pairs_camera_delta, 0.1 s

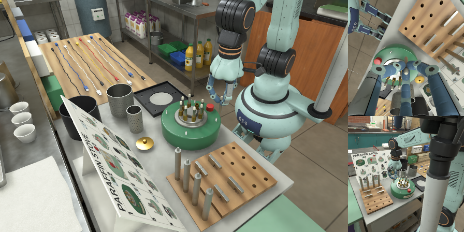R 151 -51 705, 1 77 63, -79 39 -47, 5, tips 0 -10 146, 9 5 146, -10 5 146. Base. Camera 627, 0 -77 -64

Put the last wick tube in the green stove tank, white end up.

position x=-31 y=-49 z=+36 rotation rx=+1.0 ry=+16.8 rz=+14.0 grip=-5 thumb thumb_x=+0 thumb_y=+9 thumb_z=-5 index index_x=-13 index_y=-7 index_z=-8 middle middle_x=+12 middle_y=-6 middle_z=-7 | base forward=+0 left=+0 turn_left=+0.0
